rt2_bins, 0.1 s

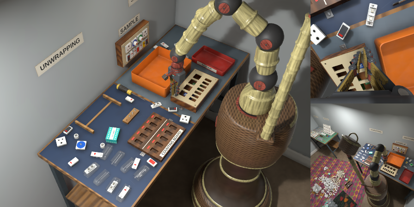R 455 -95 64, 0 0 -100, 80 -60 0, 7. Base. Camera 249 1228 1474, 16 -64 -75, -97 -24 0

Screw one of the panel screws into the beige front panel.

0 127 129 128 128 128 85 255 128 128 128
